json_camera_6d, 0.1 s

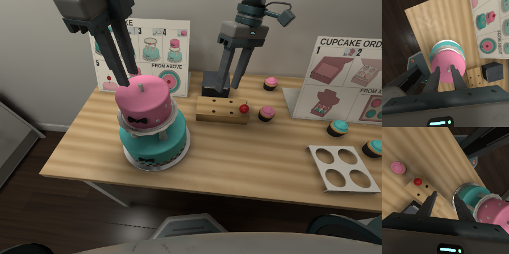R 112 -126 508, -15 75 65, -82 28 -51, 56. L -146 -122 383, 0 58 81, 26 -79 56, 34. Camera 541, 0 -59 -81
{"right": {"position": [0.112, -0.126, 0.508], "rotation": [0.559, 0.604, -0.568, -0.815, 0.276, -0.509], "gripper": 0.056}, "left": {"position": [-0.146, -0.122, 0.383], "rotation": [-0.966, -0.209, 0.153, 0.259, -0.785, 0.562], "gripper": 0.034}}

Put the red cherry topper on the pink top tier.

{"right": {"position": [0.155, -0.122, 0.558], "rotation": [0.450, 0.569, -0.688, -0.893, 0.275, -0.357], "gripper": 0.056}, "left": {"position": [-0.207, -0.115, 0.371], "rotation": [-0.966, -0.210, 0.154, 0.260, -0.784, 0.563], "gripper": 0.034}}
